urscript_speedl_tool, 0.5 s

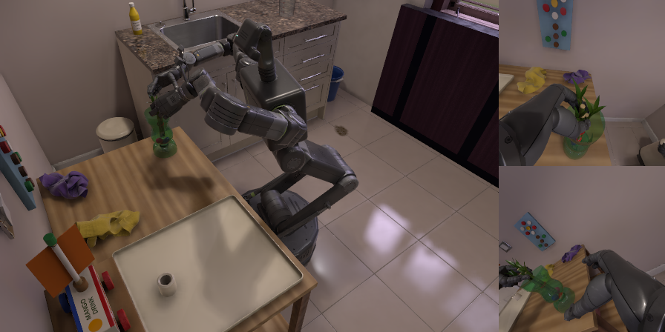R -368 769 1296, 14 27 -95, -99 -3 -15, 96, tips 15 -12 123, 21 104 125, 4 107 125, -13 107 122, -28 103 103. L -344 714 1078, -54 70 47, 66 0 75, 11, tips 15 -32 124, 24 -55 125, 6 -61 125, -10 -41 60, -21 -40 54. Base. Camera 921, 0 68 73, 100 0 0

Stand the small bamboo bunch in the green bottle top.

speedl(in_tool([0.000, 0.000, 0.000, 0.00, 0.00, 0.00]), a=5) # right
rq_move(0) # right
set_thumb([0.000, 0.000, 0.000]) # right
set_index([0.000, 0.000, 0.000]) # right
set_middle([0.000, 0.000, 0.000]) # right
set_ring([0.000, 0.000, 0.000]) # right
set_little([0.000, 0.000, 0.000]) # right
speedl(in_tool([-0.001, -0.001, 0.000, 0.00, 0.00, 0.00]), a=5) # left
rq_move(221) # left
set_thumb([-0.001, 0.014, 0.003]) # left
set_index([0.000, -0.003, 0.001]) # left
set_middle([0.001, -0.009, 0.004]) # left
set_ring([0.000, 0.000, 0.000]) # left
set_little([0.000, 0.000, 0.000]) # left
set_base([0.000, 0.000, 0.000])
